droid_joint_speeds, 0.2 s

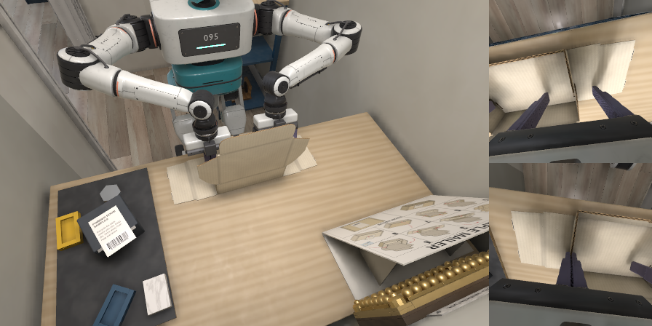R joints 108 26 -109 97 -88 73 -110, 519 -98 28, 24 0 -97, 0 100 0, 2. L joints 103 34 -101 108 -103 77 -105, 519 121 33, 38 0 -93, 2 100 1, 109. Torso joints 227. Base. Camera 938 -168 751, -50 21 -84, 31 95 6

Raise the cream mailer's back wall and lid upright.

[0.00, 0.01, 0.00, 0.01, -0.01, -0.01, 0.00, 1.00, 0.07, 0.32, -0.17, 0.94, -1.02, -0.04, 0.83, 0.38, 0.002, 0.000, 0.000, 0.00]
